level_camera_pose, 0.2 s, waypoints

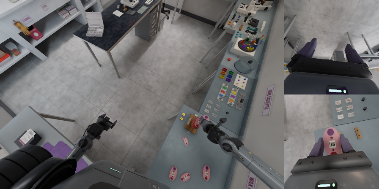R 484 777 89, 32 80 50, 84 0 -55, 53. L -254 801 103, 9 90 43, -86 -15 48, 94. Base. Camera 984, 0 93 36, 100 0 0
R621694272532580550584500445053 L436700276509590543414485548094 B500500500

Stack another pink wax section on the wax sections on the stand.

R621695272532580550584500446044 L437700276
